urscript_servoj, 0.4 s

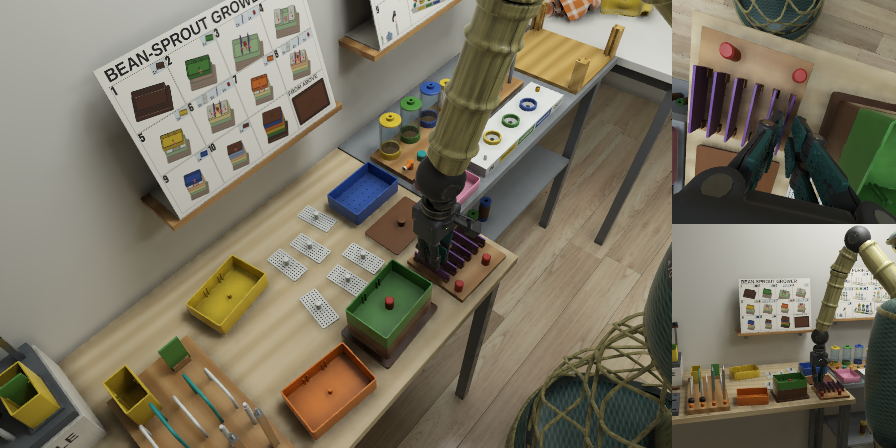R joints 139 -4 13 127 -22 -14 64, 563 -102 869, 0 0 -100, 50 86 0, 14. Torso joints 642. Base. Camera 518 550 1767, 23 -59 -77, -96 -26 -8
servoj([2.4309, -0.0774, 0.2248, 2.2111, -0.3780, -0.2373, 1.1174])
rq_move(222)
set_torso([0.642])
set_base([0.000, 0.000, 0.0000])

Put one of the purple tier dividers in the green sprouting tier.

servoj([2.4267, -0.0807, 0.2234, 2.2095, -0.3780, -0.2341, 1.1190])
set_base([0.000, 0.000, -0.0001])
